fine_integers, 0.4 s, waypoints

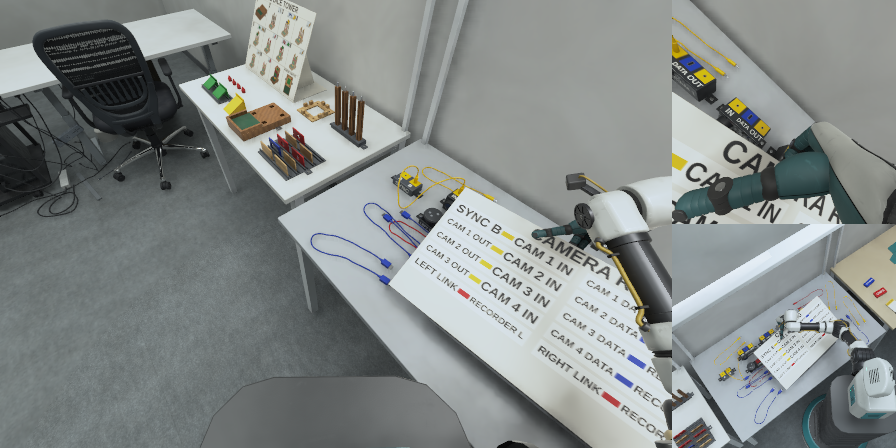R 423 -529 956, -17 18 -97, 68 -69 -24, 53, tips 92 -25 85, 20 43 115, 5 44 117, -9 38 58, -21 37 54. Base. Head -1 51. Camera 70 -7 1509, 62 0 -78, -1 -100 0
42255,-52864,95560,-26957,-10950,1312,5337,9162,-2470,8539,1964,4284,11525,492,4449,11651,-932,3807,5826,-2098,3737,5443,0,0,0,-96,8931

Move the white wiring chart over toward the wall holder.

46601,-53128,95549,-26745,-11544,1455,4844,9144,-2481,8585,1911,3552,11081,495,4107,11131,-944,3761,5881,-2057,3743,5427,-1775,1762,-346,-96,8931
